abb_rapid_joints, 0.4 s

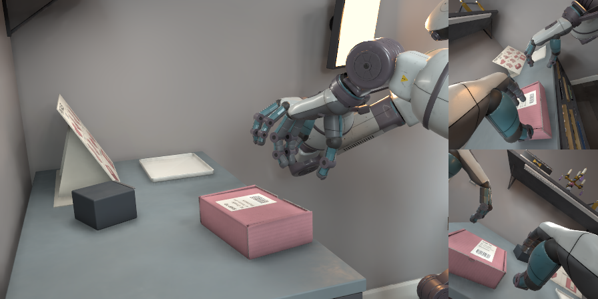R joints 92 27 -51 136 7 -98 55, 694 11 1016, 59 8 -80, 79 11 60, 59, tips 21 18 153, 30 98 155, 5 98 154. L joints 113 67 -58 115 97 -63 -9, 697 234 1027, 16 -10 -98, -57 81 -18, 61, tips 21 -17 153, 31 -99 155, 6 -98 155. Torso joints 290. Base. Camera 1026 1145 1283, -18 -96 -22, -98 19 -5
T_ROB_R: MoveAbsJ [92.2,27.3,-51.2,135.7,6.9,-97.6,55.2], vmax, fine, tool0;
T_ROB_R: g_MoveTo 59.3;
T_ROB_R: Set_thumb [20.9,18.3,153.4];
T_ROB_R: Set_index [29.8,97.9,154.7];
T_ROB_R: Set_middle [5.4,98.1,154.4];
T_ROB_L: MoveAbsJ [113.1,67.5,-58.0,115.4,97.0,-63.2,-8.7], vmax, fine, tool0;
T_ROB_L: g_MoveTo 60.9;
T_ROB_L: Set_thumb [20.8,-16.9,152.6];
T_ROB_L: Set_index [30.6,-98.5,155.2];
T_ROB_L: Set_middle [5.6,-97.9,155.0];
Set_torso [289.8];
Set_base [0.0,0.0,0.0];

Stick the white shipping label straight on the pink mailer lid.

T_ROB_R: MoveAbsJ [94.3,27.7,-48.3,135.0,11.0,-100.0,54.0], vmax, fine, tool0;
T_ROB_R: g_MoveTo 59.7;
T_ROB_R: Set_thumb [21.0,18.4,153.7];
T_ROB_R: Set_index [29.8,98.3,154.4];
T_ROB_R: Set_middle [5.4,98.2,154.3];
T_ROB_L: MoveAbsJ [113.9,69.9,-57.3,115.3,100.0,-64.4,-10.8], vmax, fine, tool0;
T_ROB_L: g_MoveTo 59.7;
T_ROB_L: Set_thumb [21.8,-18.3,153.6];
T_ROB_L: Set_index [29.4,-97.5,154.2];
T_ROB_L: Set_middle [5.6,-98.2,155.0];
Set_torso [288.7];
Set_base [-0.1,0.1,0.0];
